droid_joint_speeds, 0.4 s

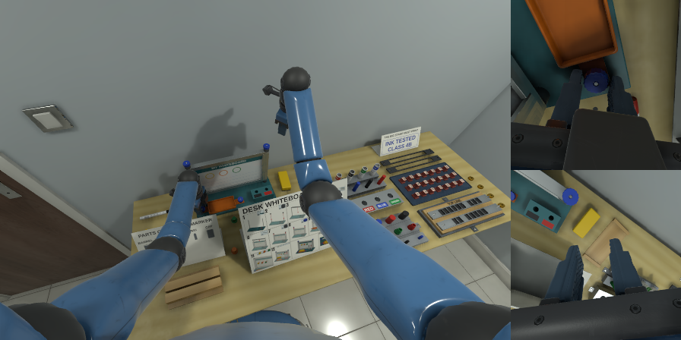R joints -11 50 75 -3 -108 128, 718 -107 395, 29 0 -96, 84 -48 26, 33. L joints 3 27 53 0 -80 -105, 582 245 39, 0 0 -100, -98 20 -1, 33. Torso joints 749. Base. Head 0 52. Camera 106 0 918, 62 0 -78, 0 -100 0

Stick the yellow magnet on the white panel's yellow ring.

[0.00, 0.00, 0.00, 0.00, 0.00, 0.00, 0.65, -0.02, -0.01, 0.01, -0.01, 0.00, 0.92, 0.81, 0.000, 0.000, 0.000, 0.000, 0.00, 0.00]
